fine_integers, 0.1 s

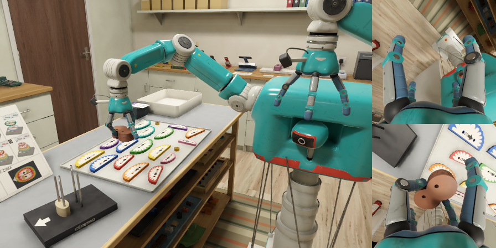R 392 -600 201, 0 -1 -100, -96 27 0, 46, tips 0 -28 122, 77 0 121, 0 32 123, -81 0 120. L 418 -19 377, 0 0 -100, 0 -100 0, 126, tips 0 73 123, 73 0 123, 0 -73 123, -73 0 123. Base. Camera 1075 -16 550, -84 -41 -35, -44 90 1
39182,-60046,20053,18943,-25029,68,4636,0,-2808,12195,7673,0,12146,0,3168,12269,-8063,0,12021,41816,-1894,37721,31383,-11,-8,12610,0,7272,12312,7279,0,12308,0,-7278,12309,-7280,0,12308,0,0,0

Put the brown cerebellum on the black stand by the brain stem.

39097,-60040,20126,18941,-25028,66,3174,0,483,10203,7641,0,12160,0,-1537,8974,-8471,0,11730,41719,-1879,37758,31382,-12,3,12610,0,7273,12311,7279,0,12308,0,-7278,12309,-7280,0,12308,395,0,0
